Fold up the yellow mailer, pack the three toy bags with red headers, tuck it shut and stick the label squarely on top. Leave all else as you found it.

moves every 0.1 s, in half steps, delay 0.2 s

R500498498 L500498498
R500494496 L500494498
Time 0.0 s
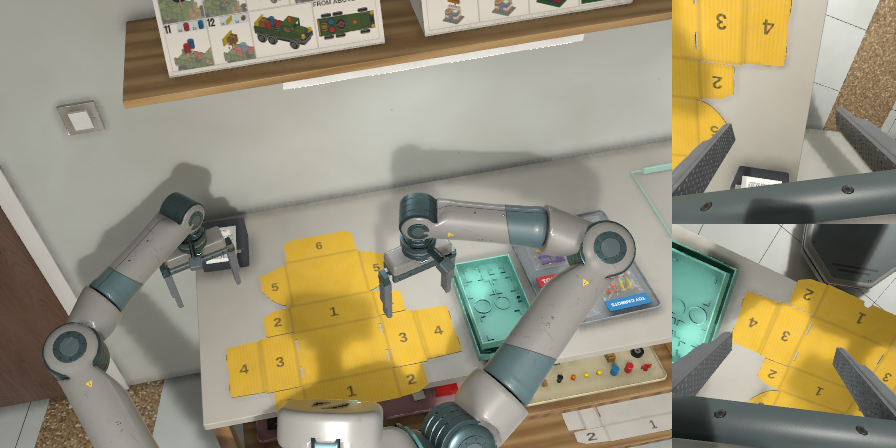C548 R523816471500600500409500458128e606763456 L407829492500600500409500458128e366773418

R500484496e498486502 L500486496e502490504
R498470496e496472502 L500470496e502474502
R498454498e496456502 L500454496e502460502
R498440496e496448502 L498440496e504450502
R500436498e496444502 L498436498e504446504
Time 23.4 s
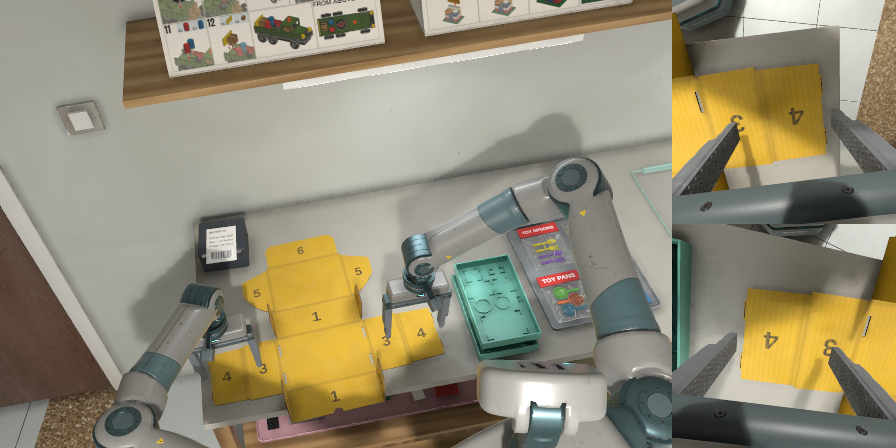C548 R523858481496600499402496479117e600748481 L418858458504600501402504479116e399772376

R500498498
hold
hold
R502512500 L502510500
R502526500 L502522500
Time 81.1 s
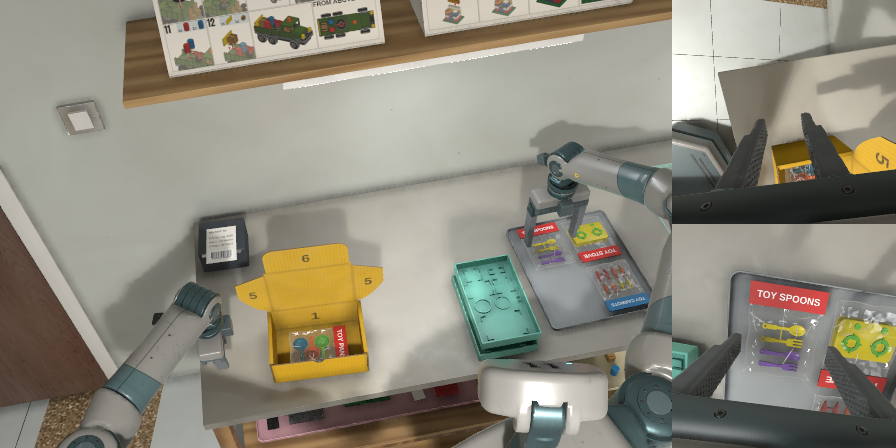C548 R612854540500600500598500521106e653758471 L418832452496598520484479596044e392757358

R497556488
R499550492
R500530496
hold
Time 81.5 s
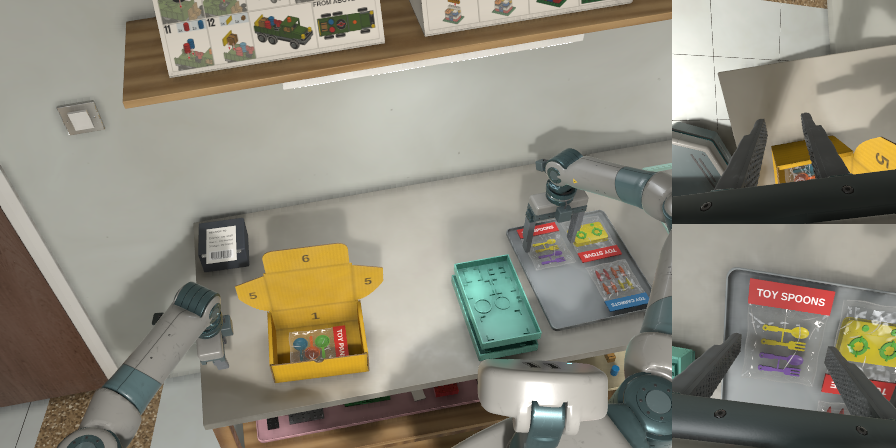C548 R612860539500600500598500521106e653761471 L418832452496598520484479597044e392757358

hold
hold
R500498498500500500488
hold
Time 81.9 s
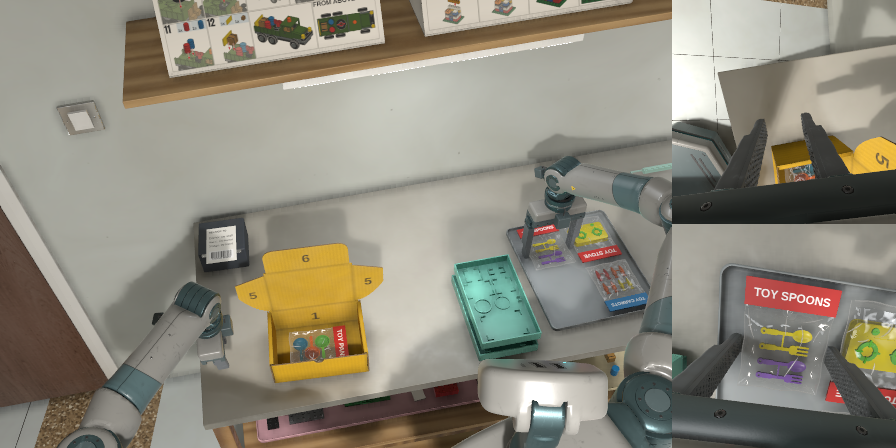C548 R612864539500600500598500521106e652763472 L418832452496598520484479597044e392757358

hold
hold
hold
R500498498500500500493
R500498498500500500504
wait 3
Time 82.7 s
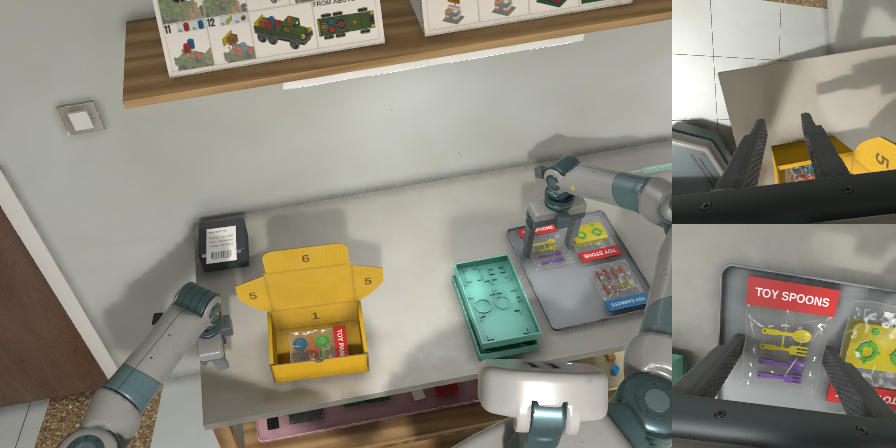C548 R611864539500600500598500521100e652763472 L418832452496598520484479596044e392757358

hold
hold
hold
R498498496
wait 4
R500444498e502472498
R495390494e511444491
R473356477
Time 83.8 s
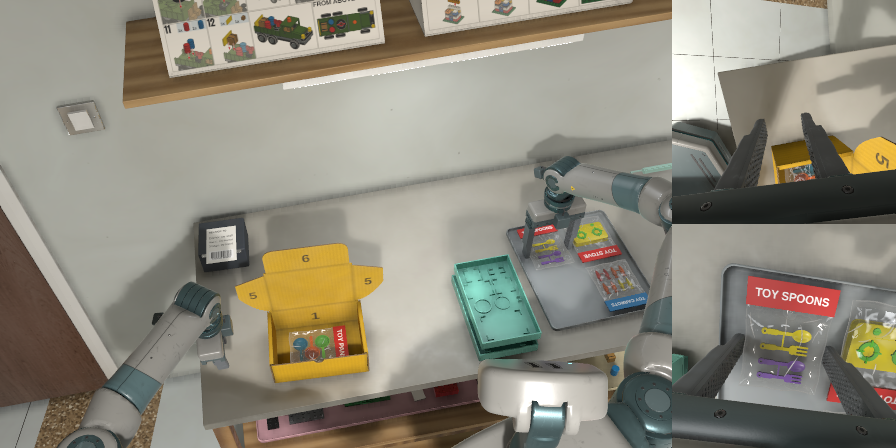C548 R611864539500600500598500521100e652763472 L418832452496598520484479597044e392757358

R447364451500494500500
R412404425500478500500
R386444407500460500500
R370474393498446498500e471474511
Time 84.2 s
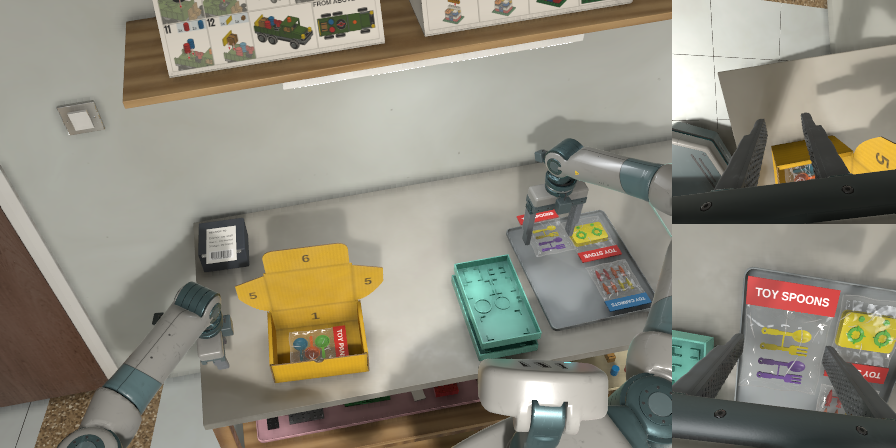C548 R608846537500600500598500521100e656753469 L418832452496598520484479597044e392757358

R364488388498442500500e456476519
R363490386498440500500
R361490386498438500500
R361490386498438500500
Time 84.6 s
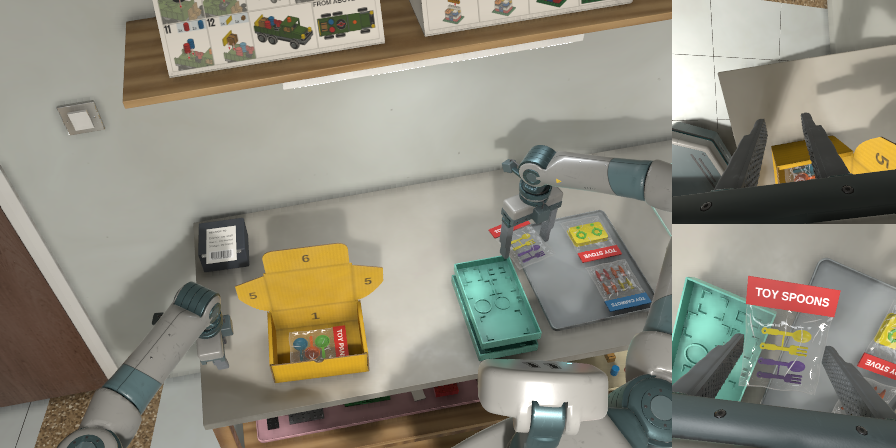C548 R589839521501600501589499545100e653748470 L418832452496598520484479597044e392757358

R361492386498438500500e415482531
R363492386498438502500e403486532
R363490386498438502500e394482529
R363490386498438502500e384486528
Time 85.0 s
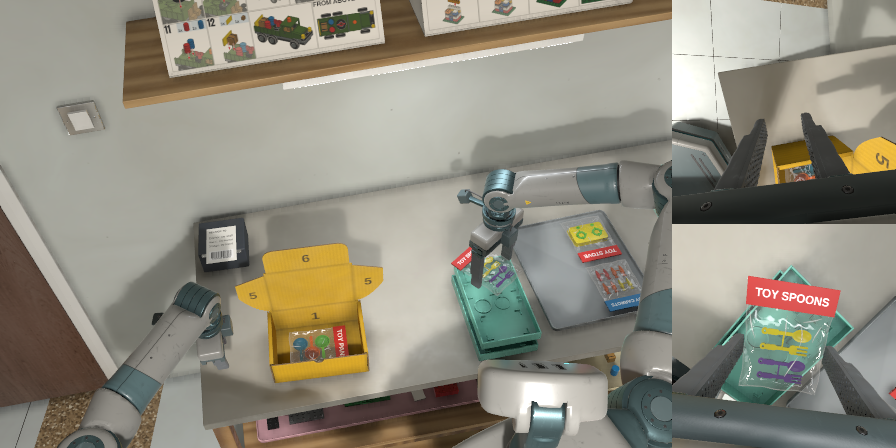C548 R567838503501600501569499572100e642744474 L418832452496598520484479597044e392758358

R362492390500438502500e374490525
R355492399500438502500e357492521
R348494411500438500500e347498516
R340494430498440500500e338508509
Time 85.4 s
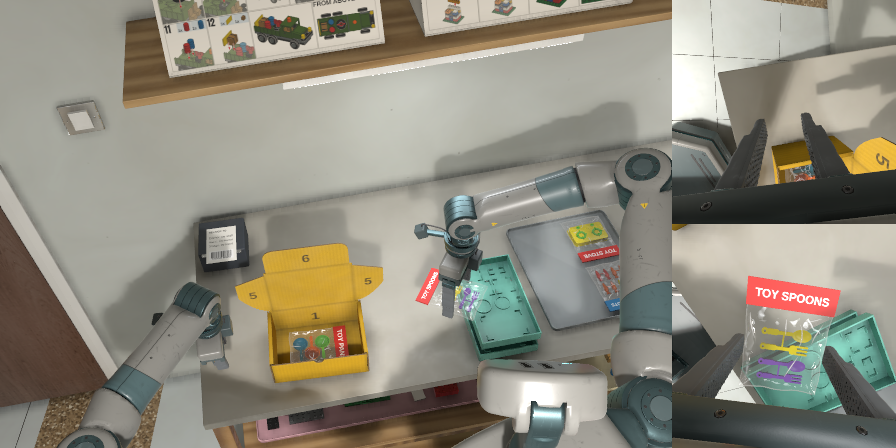C548 R544837485500600500540499592100e625741478 L418832452496598520484479597044e392757358

R334498447498442500500e333514499
R329500462500450502500e332520489
R328502470500462502500e333524479
R327508482e334536471
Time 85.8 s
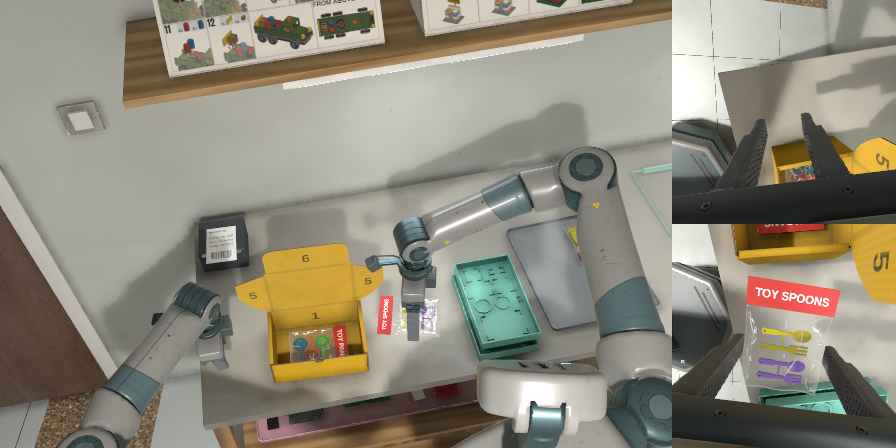C548 R519836473501600500507500600100e599741480 L418832452496598520484479596044e392757358

R329514496500490502500e337540461
R328522508
R337524515
R383518512
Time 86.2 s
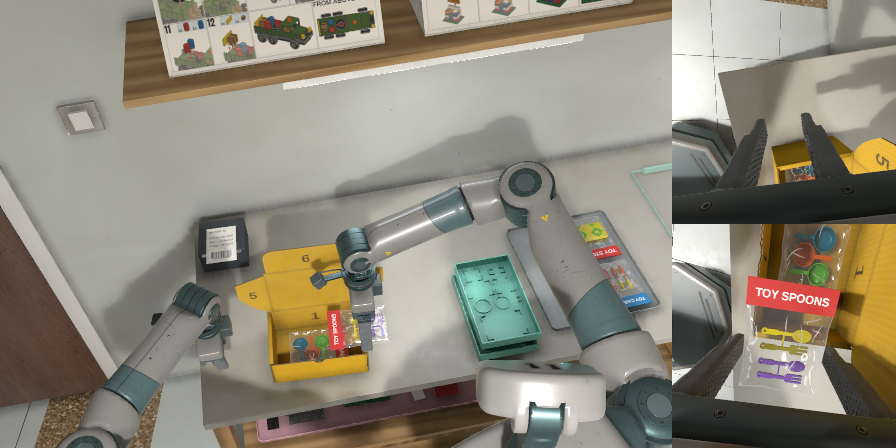C548 R494837469501600500491501600100e572745476 L418832452496598520484479596044e392757358

R437508509
hold
hold
hold
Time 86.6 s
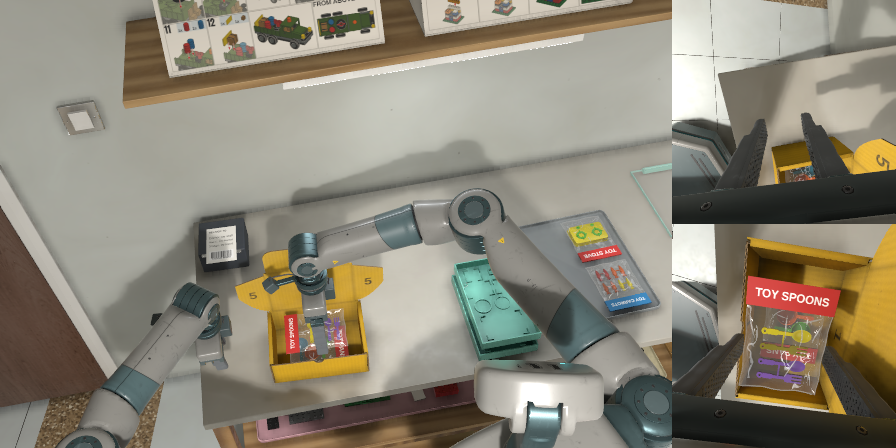C548 R469841470501600499490501599100e552752468 L417832452496598520484479596044e392757358

hold
hold
hold
R504498502
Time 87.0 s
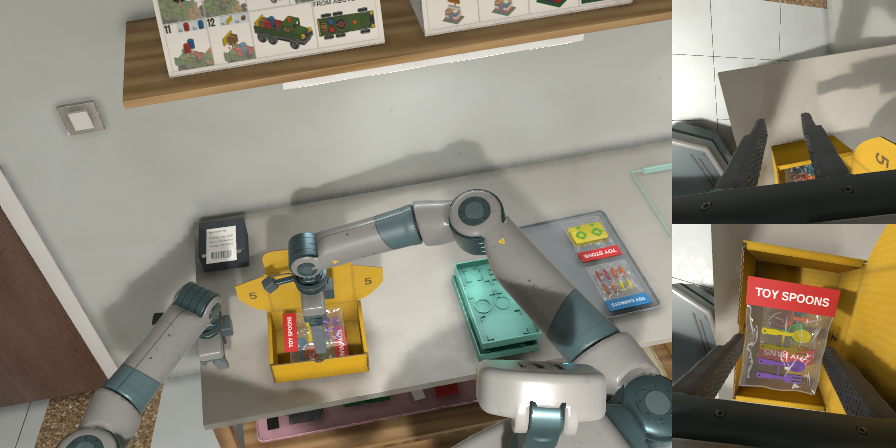C548 R469841471500600500490500599100e552752468 L418832452496598520484479596044e392757358

R504498502
hold
hold
hold
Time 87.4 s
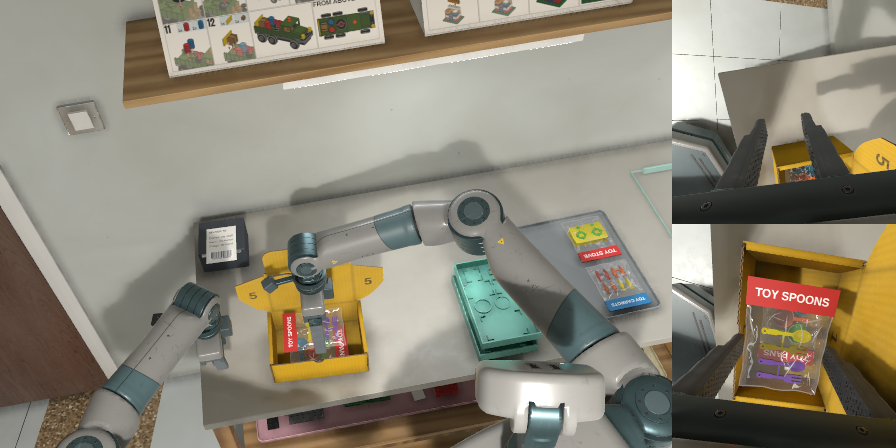C548 R469841471500600500490500600100e552752468 L418832452496598520484479596044e392757358

R503530508
R506562517
R506594517
R503602512
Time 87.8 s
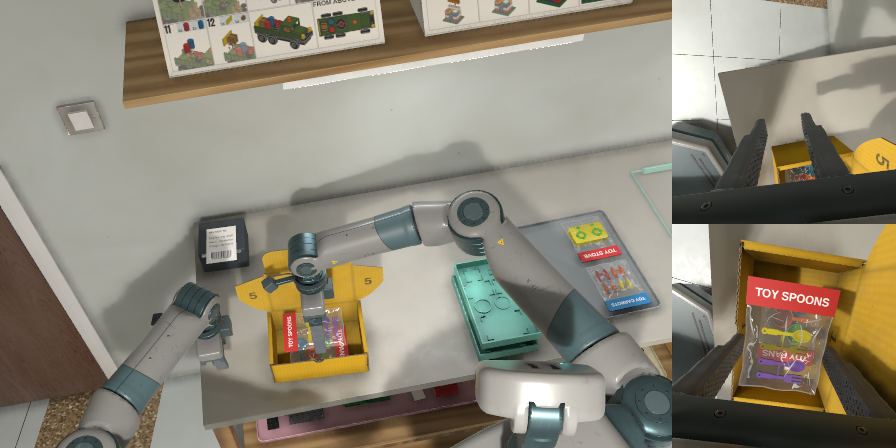C548 R469841471500600500490500600100e552753468 L418832452496598520484479596044e392757358

R502582502
R502554500
hold
R504508500500500502510
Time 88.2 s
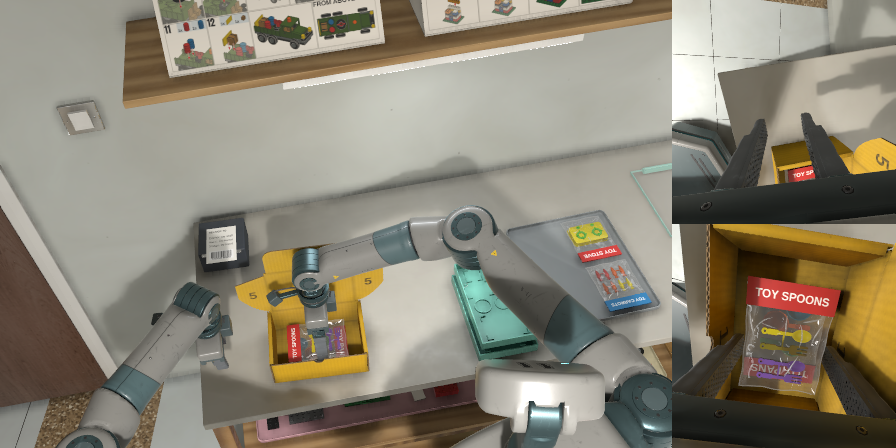C548 R469858474501600500490500599100e550763468 L418832452496598520484479597044e392757358

R504500500500500502506
hold
hold
hold
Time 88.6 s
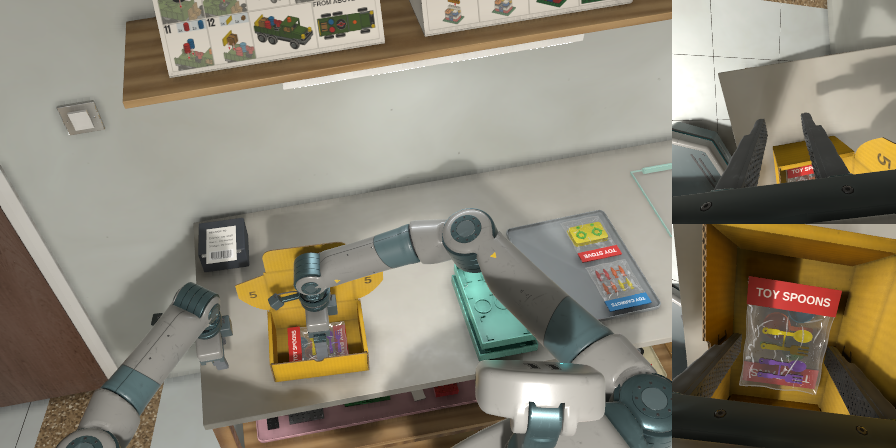C548 R469860474500600500490500599106e550765468 L418832452496598521484479596044e392757358

R502498498
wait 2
R504440500
R510386497
R544356493
R586372481
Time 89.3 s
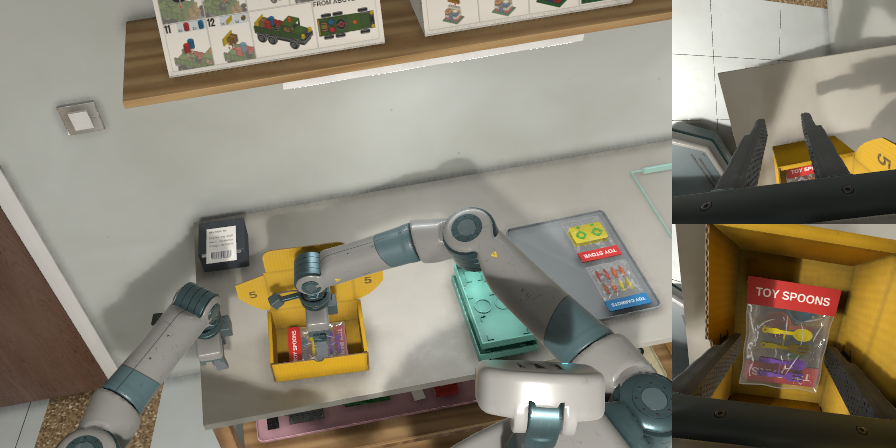C548 R469857474500600500490500600106e551764468 L418832452496598520484479597044e392757358

R632414478e621420544
R662450477
R680478487500504498500
R687490498498510498500
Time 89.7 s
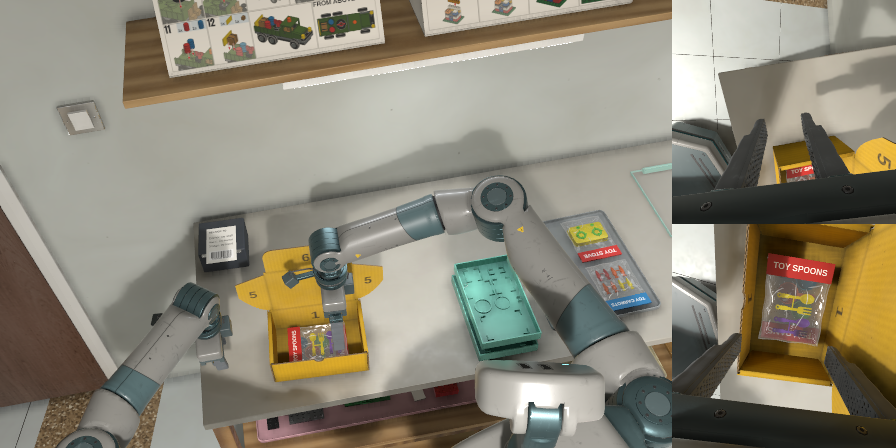C548 R482837472499600501490499600106e563749473 L418832452496598521484479596044e392757358

R689496514498524498500
R688500527498538498500e673486516
R685502541498548498500e671488504
R681502553498552498500
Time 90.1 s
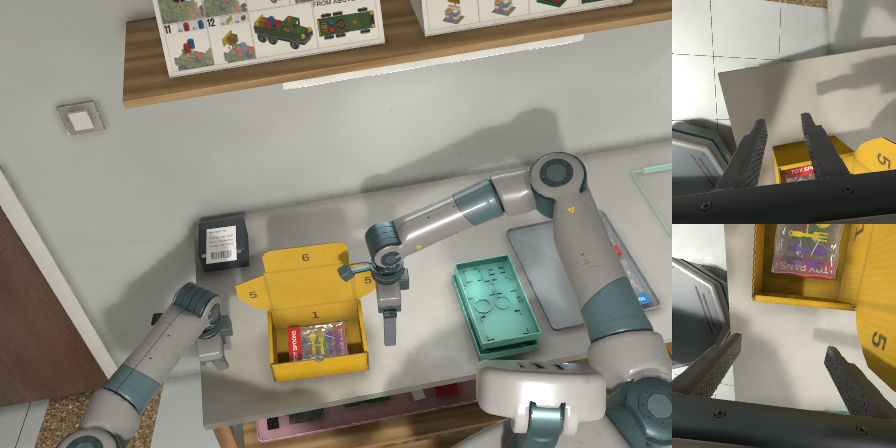C548 R511836472499600501497499600106e589742479 L418832452496598520484479596044e392757358

R672504570498554498500
R666506583500554498500
R661506594500554498500e640516473
R657506598500554498500e627516469
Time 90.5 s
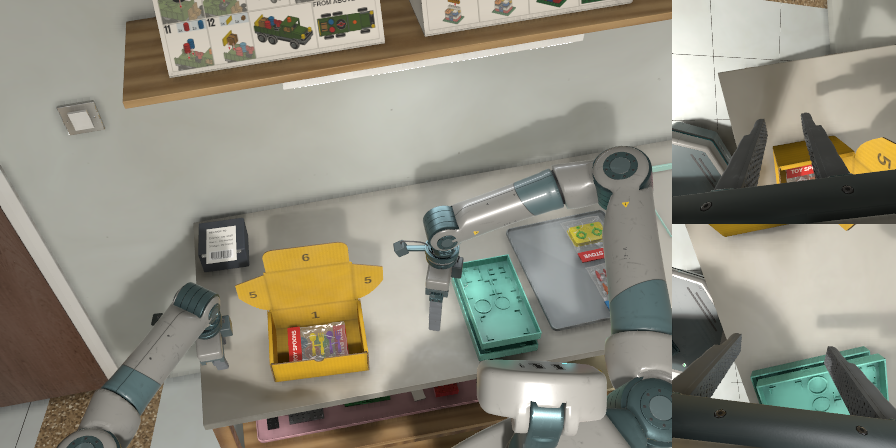C548 R539836482499600500525500597106e618741479 L418832452496598520484479596044e392758358

R655504600500554500500e615518466
R655506600500554500500e609520462
R656506602500554500500e593520464
R656506602500554498500
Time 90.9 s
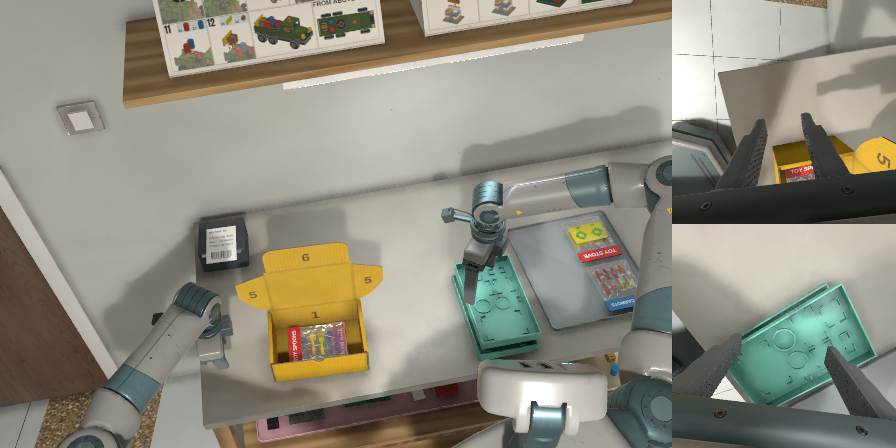C548 R564837498499600500553501585106e640744475 L418832452496598520484479596044e392757358

R656506602502554498500
R655506600502554498500
R655506600502554498500
R655504600502552498500e531520485
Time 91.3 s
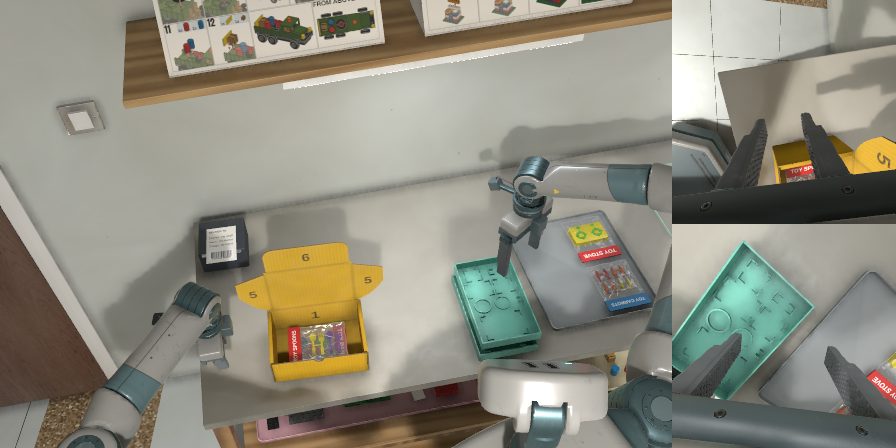C548 R589838515499600499576501565106e655747469 L418832452496598520484479596044e392757358

R654504603502552498500e515516492
R654504603502552498500e500514502
R652508603502546500500
R645518597502536500500
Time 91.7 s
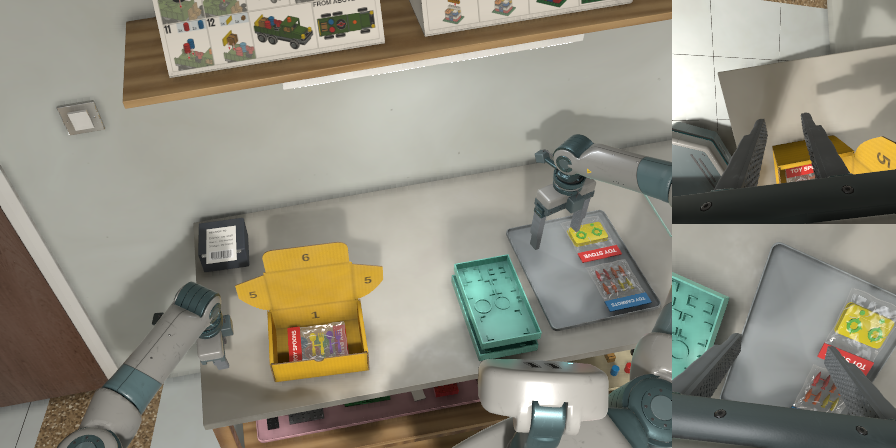C548 R614839532499600499592501540106e663751465 L418832452496598520484479596044e392757358

R617558578502522498500
R582594556
R543590530
hold
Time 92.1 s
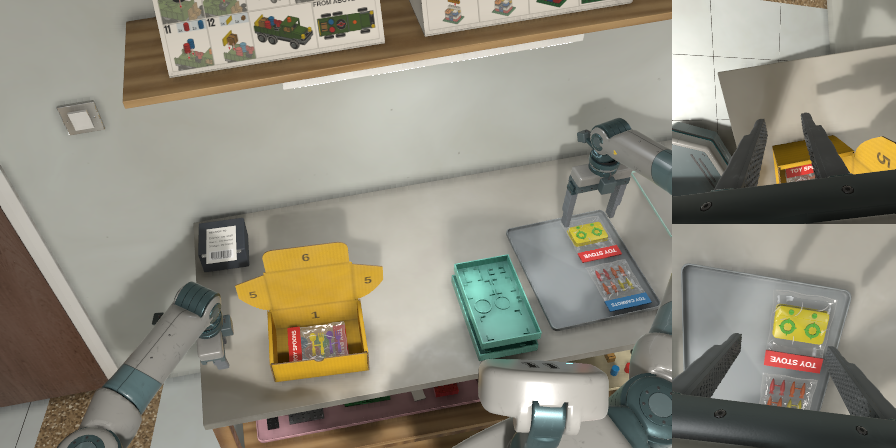C548 R636845547499600499598501521106e661755467 L418832452496598520484479596044e392757358

hold
hold
hold
hold
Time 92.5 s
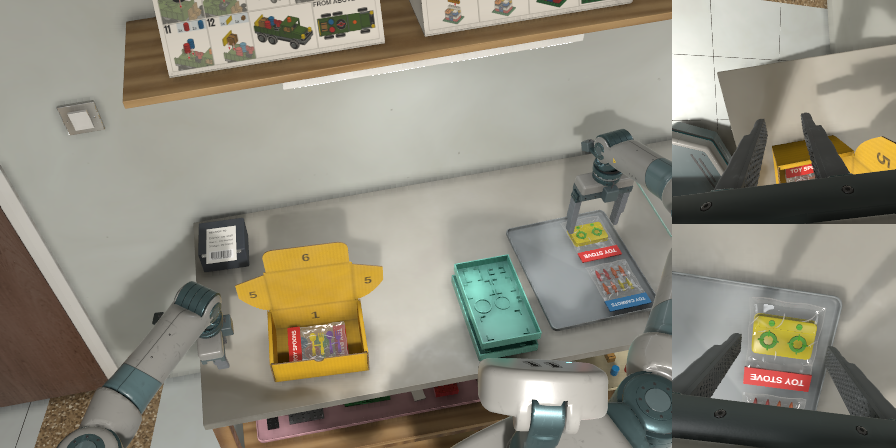C548 R640854550500600499598500520106e657762469 L418832452496598520484479597044e392757358

hold
hold
R498498496
R496496496
hold
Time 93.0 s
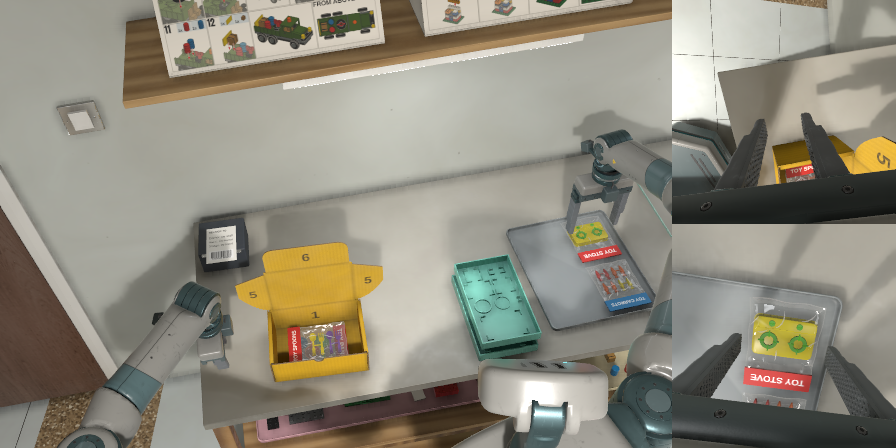C548 R640854550500600500598500520106e657762469 L418832452496598520484479597044e392757358

hold
hold
hold
R502522496
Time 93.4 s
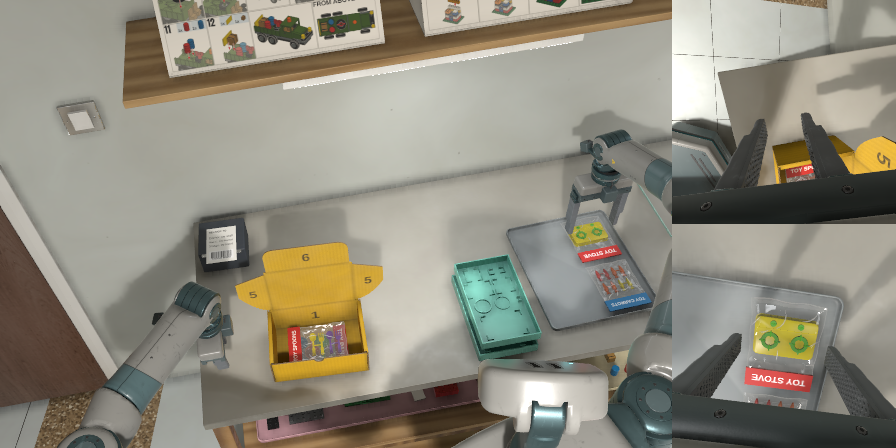C548 R639854550500600500598500520106e657762469 L418832452496598520484479597044e392757358

R506546495
R505558493
R504552498
R500532496
hold
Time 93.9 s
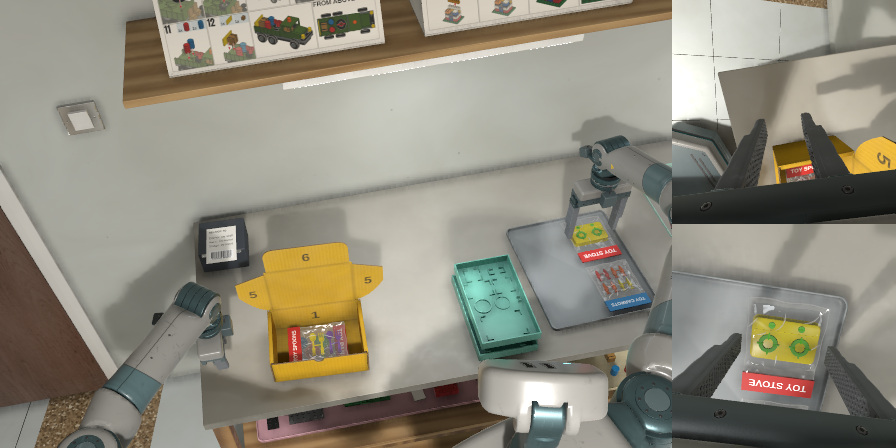C548 R640860549500600500598500520106e656765470 L418832452496598520484479596044e392757358

hold
hold
hold
R500496498500500500488
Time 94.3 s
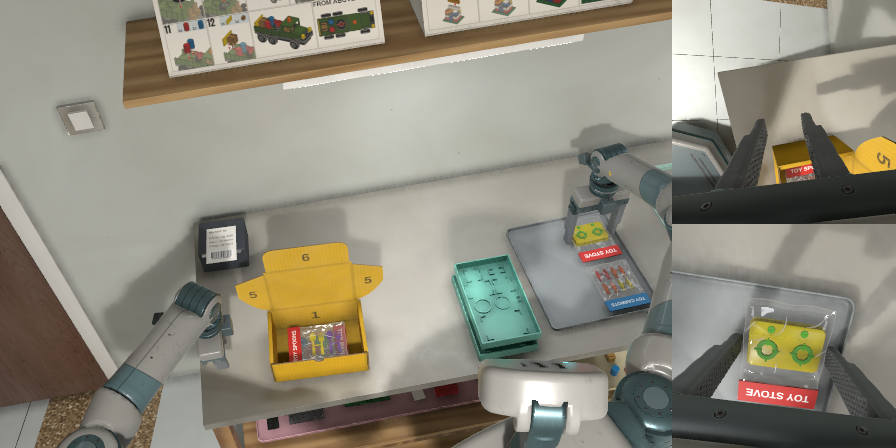C548 R640864549500600500598500520106e655767470 L418832452496598520484479597044e392757358

hold
hold
hold
hold
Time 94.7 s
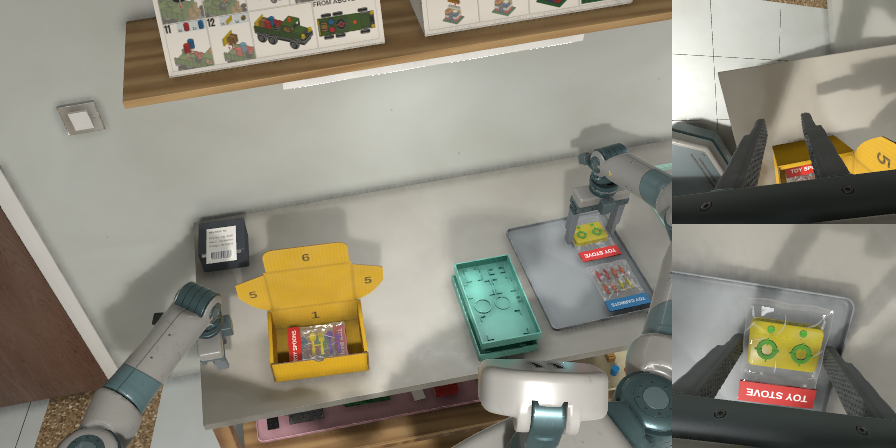C548 R640864549500600500598500520100e655767470 L418832452496598520484479597044e392757358

hold
hold
hold
R502496498
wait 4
R500440496
R495388492e517438488
R469354477502500502500
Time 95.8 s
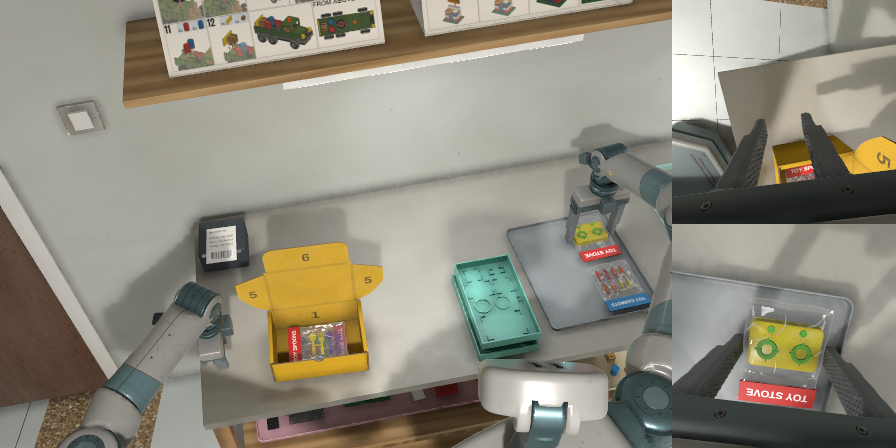C548 R640864549500600500598500520100e655767470 L418832452496598520484479597044e392757358

R439364452500498500500
R402406428500486500500
R374446413498474500500
R357476402498462500500
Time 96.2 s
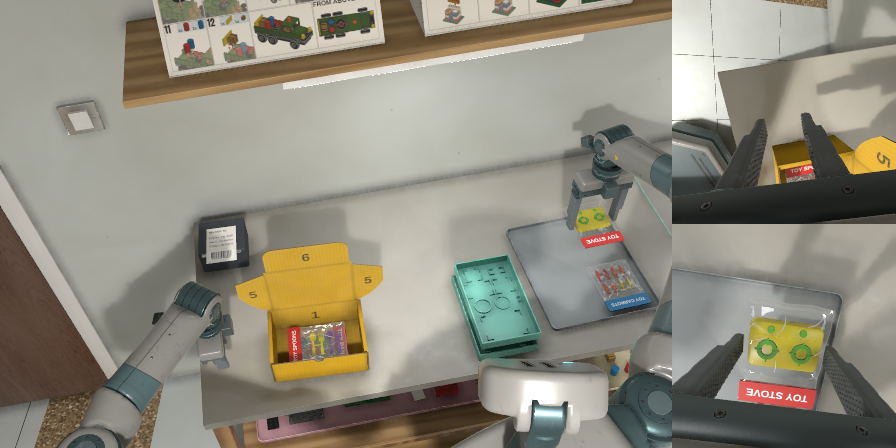C548 R636846547500600501598500521100e661756467 L418832452496598520484479597044e392757358

R350488397498454500500e490480503
R348492395498448500500e479482510
R348492393498446502500e464480520
R348492393498446502500e454480525
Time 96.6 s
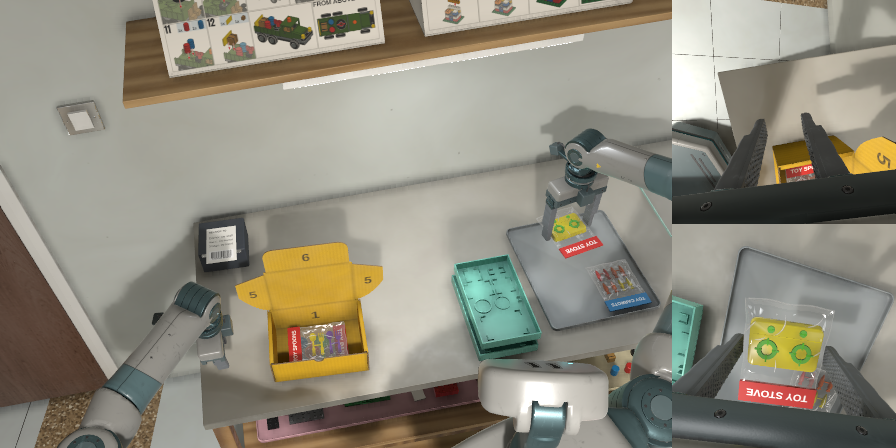C548 R616839533501600501593499537100e664751464 L418832452496598520484479597044e392757358

R346494393498446502500e439480533
R348494393498446500500e431482535
R346494395498444500500e414482541
R348492395498444502500e404486542
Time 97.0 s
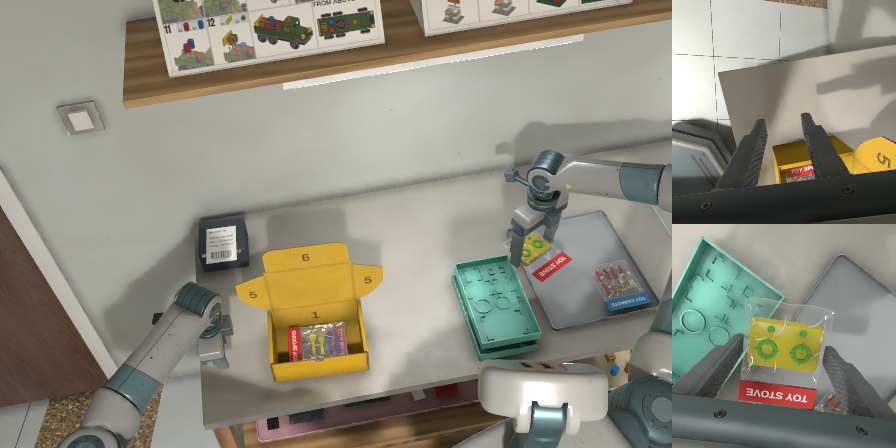C548 R592838516500600501578499563100e658747467 L418832452496598520484479597044e392757358

R348492395498446502500e394482541
R350492395498446502500e384486540
R350492395498446500500e373484537
R350494395498446500500e363488535
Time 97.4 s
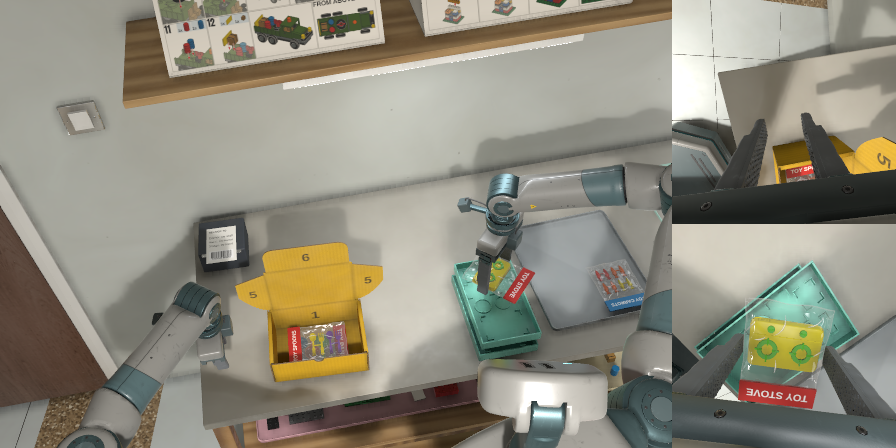C548 R567837500500600501555499583100e644744473 L418832452496598520484479597044e392757358

R347494399500446502500e354488527
R342494412500446502500
R337494427500446502500
R331496441498448500500
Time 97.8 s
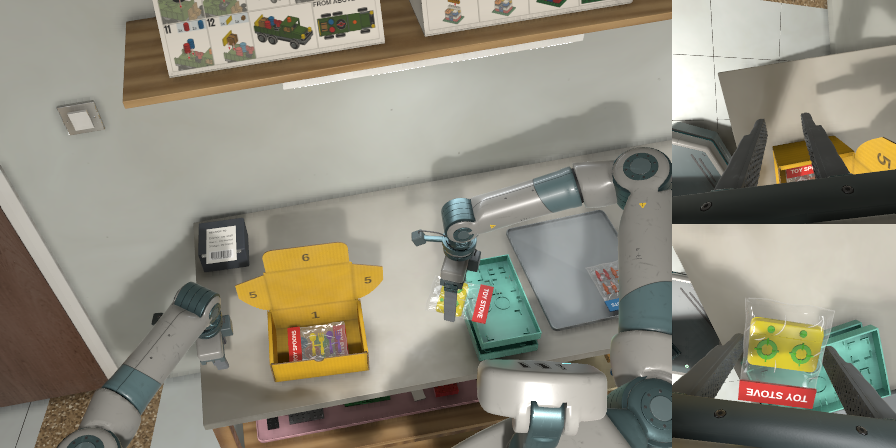C548 R546836485501600500532500595100e623741479 L418832452496598520484479597044e392757358

R328498454500450502500
R323502464500464502500e328522486
R324504474e326522474
R324510486500492502500
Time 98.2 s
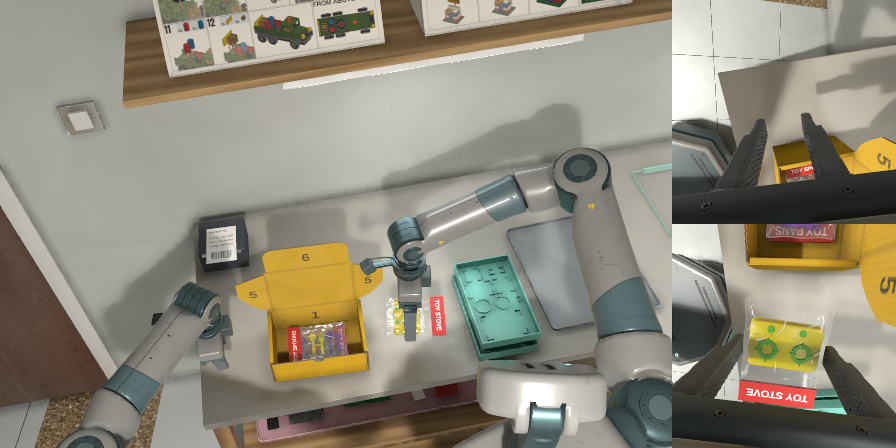C548 R516836473501600500499500600100e596742480 L418832452496598520484479596044e392758358

R323514498
R324520508
R332520514
R380514511
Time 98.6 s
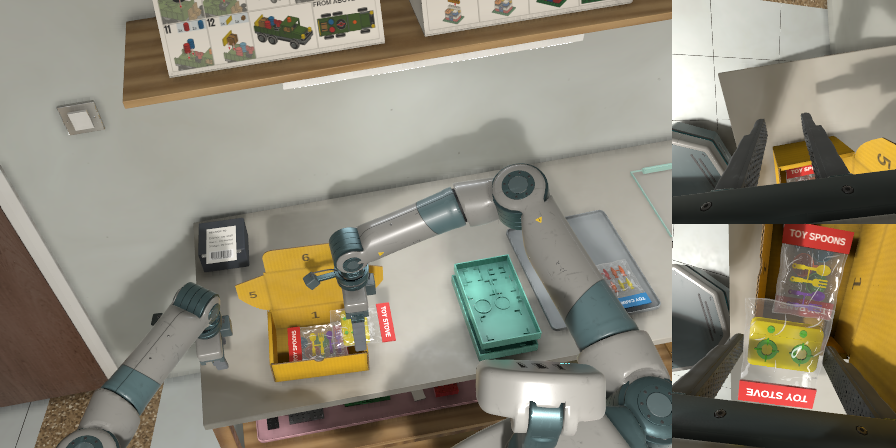C548 R487837469501600499489501599100e569746475 L418832452496598520484479596044e392757358

R434508507
hold
hold
hold
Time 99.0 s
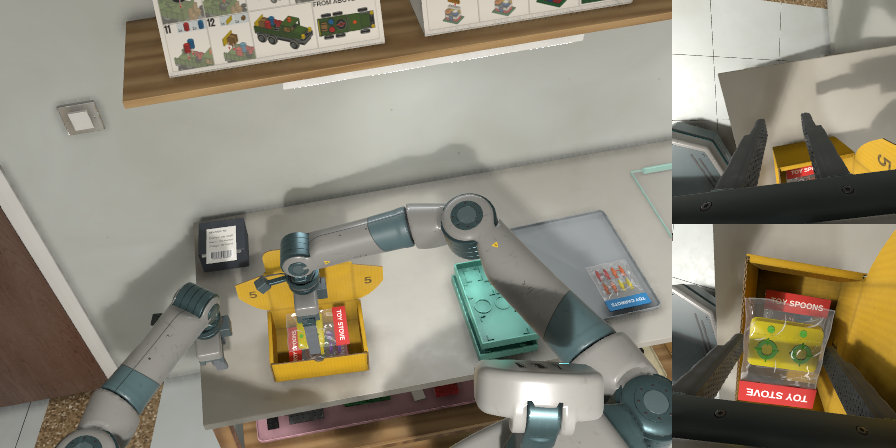C548 R465840470501600499489501599100e548753466 L417832452496598520484479596044e392757358

hold
hold
hold
R504498502
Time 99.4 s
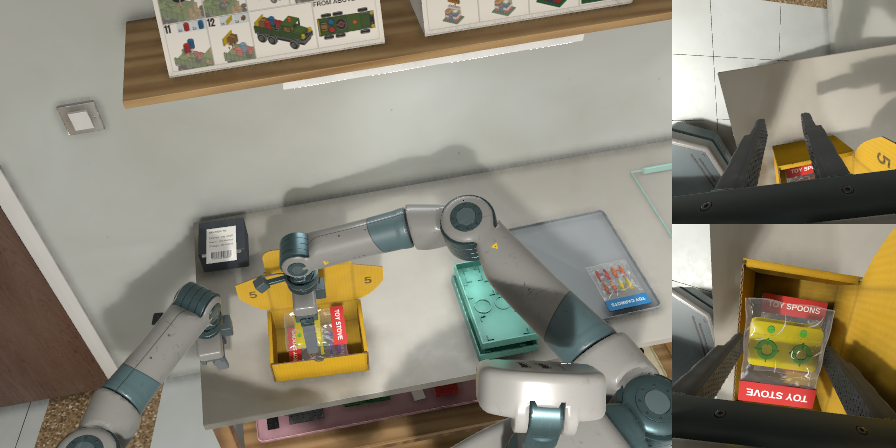C548 R464840471500600500489500599100e548753466 L418832452496598520484479597044e392757358

R506498501
hold
hold
hold
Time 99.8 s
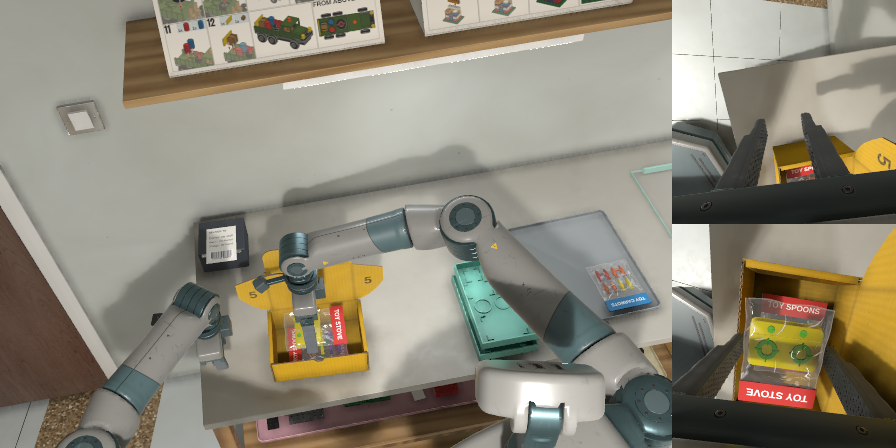C548 R464840471500600500490500599100e548754466 L418832452496598520484479596044e392757358

R501522510
R500548518
R500574518
R501580512
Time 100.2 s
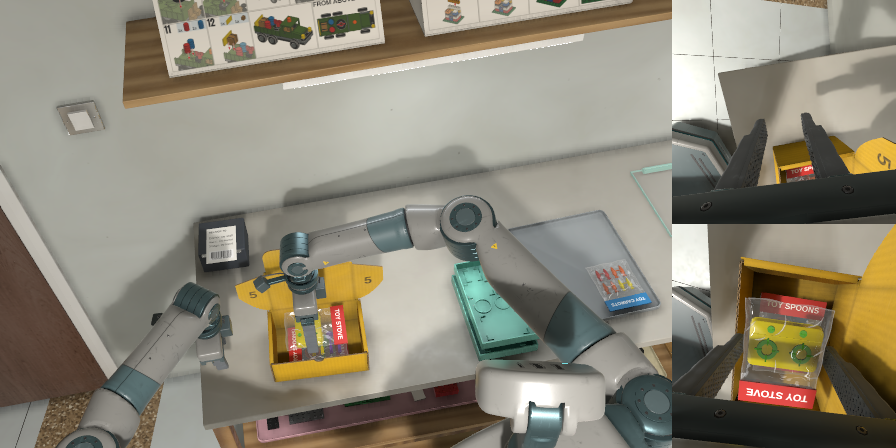C548 R464842472500600500490500599100e548754466 L418832452496598521484479596044e392757358

R502566502
R502544498
R502522498
R504508498500500500510
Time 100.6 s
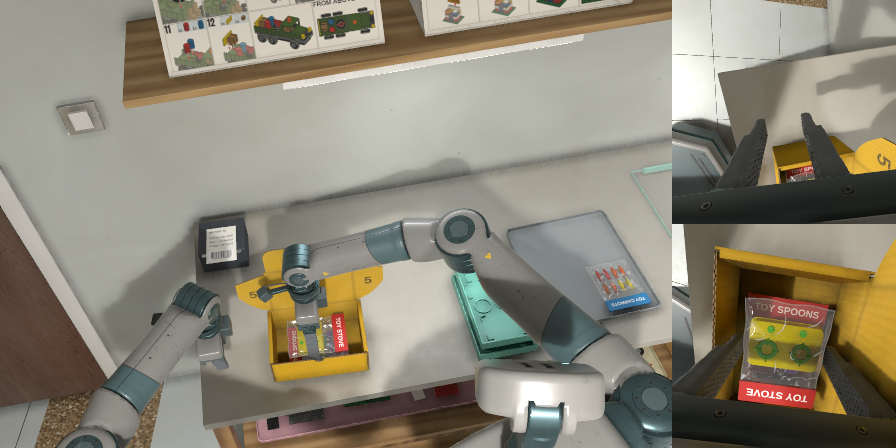C548 R464854474500600500490500599100e546762466 L418832452496598520484479597044e392757358

R502502500500500500506
hold
R502498498
hold
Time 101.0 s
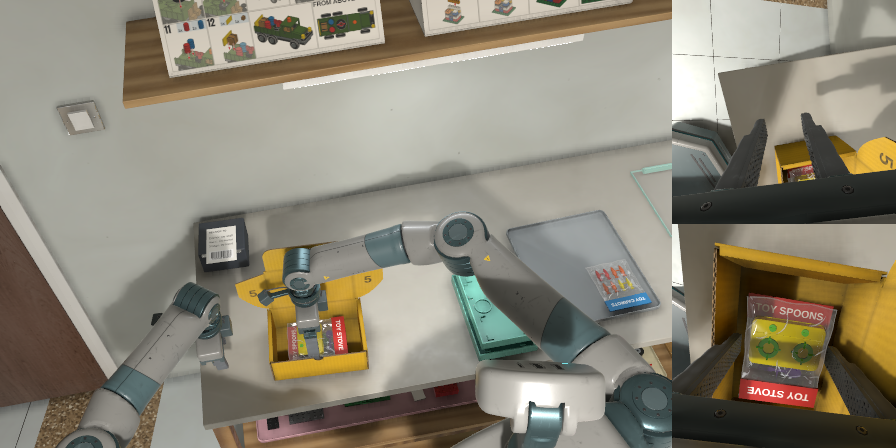C548 R464856474500600500490500599106e546764465 L418832452496598520484479596044e392757358

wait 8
R504498498
hold
hold
hold
R506446499 L523464532
R510396497 L543430566498500500500
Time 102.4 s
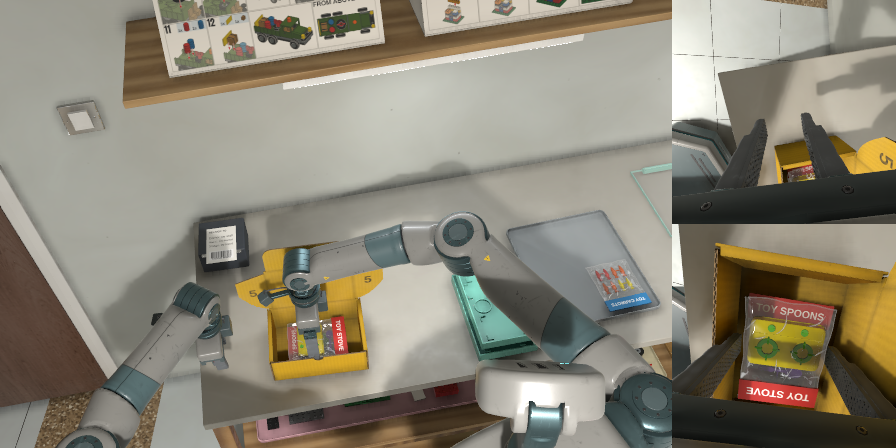C548 R464856474500600500490500599106e546764465 L418832452496598520484479596044e392757358

R531358493 L562402594490502501500
R561356488500500500460e557396522 L571394601480504504500
R593370484500500496460e577402528 L569396603473506507500
R611384484497500494460e591410529 L565404606469506507500
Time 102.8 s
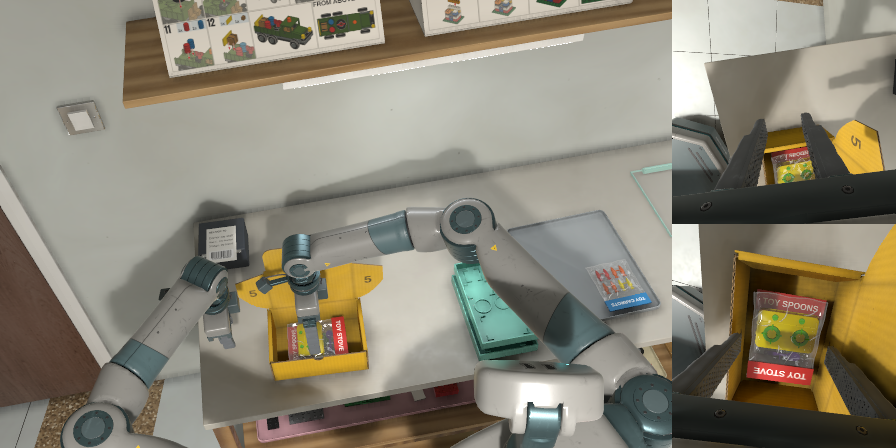C548 R466841473500600500490500599106e549756467 L423822462497598518484482597044e396754367

R610396498497500492471 L550436607471506507500
R602404515497500492500 L534470611477506506500
R591408539497500490500 L518496597483504506500
R583408566495500490500 L508504561
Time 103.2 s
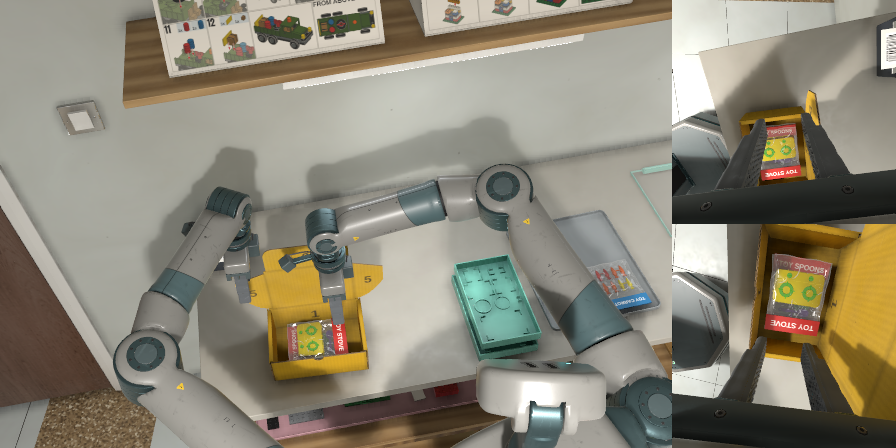C548 R482823472502600500490500599044e563740472 L433808479494600501488498599044e412744393

R568422591495500490500 L503504528
R543450618497500492500
R518482613
R504500580500500496500
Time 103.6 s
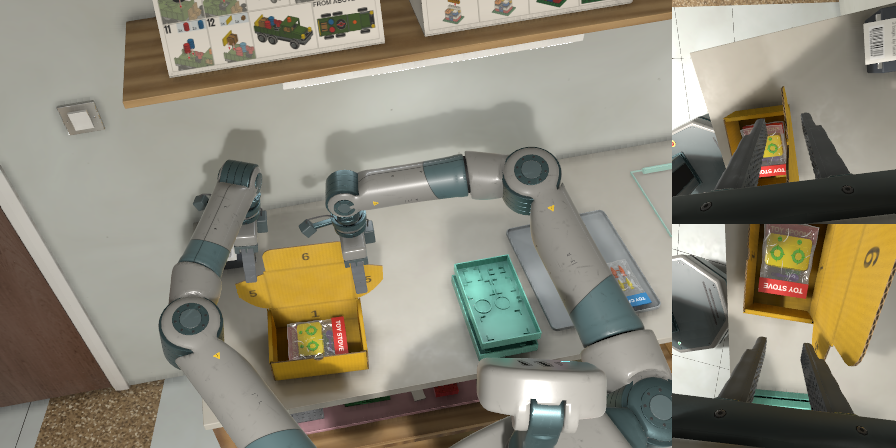C548 R495809483507600498490503599044e574733474 L434808490492600495489504599044e427745408

hold
hold
hold
hold
